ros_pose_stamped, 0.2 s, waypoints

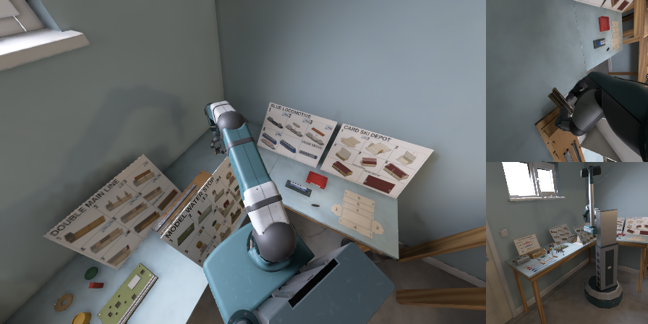R 623 -86 150, 0 55 -84, -71 -59 -39, 8, tips 18 30 107, 18 63 108, 7 44 66. Base. Camera 4 132 858, 53 -34 -78, -54 -84 0
pose: {position: {x: 0.6227, y: -0.0863, z: 0.1503}, orientation: {x: -0.885, y: 0.368, z: 0.108, w: 0.265}}
gripper: {position: 0.0083}
thumb: {thumb_x: 0.0181, thumb_y: 0.0302, thumb_z: 0.1066}
index: {index_x: 0.0180, index_y: 0.0629, index_z: 0.1078}
middle: {middle_x: 0.0065, middle_y: 0.0440, middle_z: 0.0662}
base: {forward: 0.0000, left: 0.0000, turn_left: 0.000}

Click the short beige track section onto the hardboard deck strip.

pose: {position: {x: 0.5831, y: 0.0051, z: 0.1411}, orientation: {x: -0.860, y: 0.470, z: 0.116, w: 0.163}}
gripper: {position: 0.0000}
thumb: {thumb_x: 0.0181, thumb_y: 0.0327, thumb_z: 0.1053}
index: {index_x: 0.0189, index_y: 0.0589, index_z: 0.1068}
middle: {middle_x: 0.0065, middle_y: 0.0440, middle_z: 0.0674}
base: {forward: 0.0000, left: 0.0000, turn_left: 0.001}
